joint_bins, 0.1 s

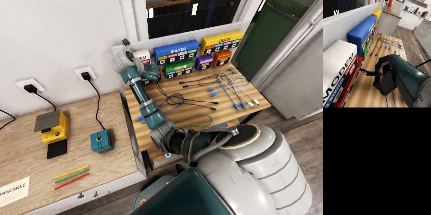R joints 31 -2 0 96 -49 -115 95, 558 -280 168, 32 -13 -94, -39 -92 -1, 0, tips 16 38 106, 23 52 108, 7 45 62, -11 43 56, -22 42 51. Torso joints 756. Base. Head -34 57. Camera 111 -42 663, 44 -30 -84, -57 -83 0

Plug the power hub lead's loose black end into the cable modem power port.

132 126 130 123 126 127 128 0 128 128 128 128 128 128 128 128 128 128 128 128 128 128 128 128 128 128 128 128 128
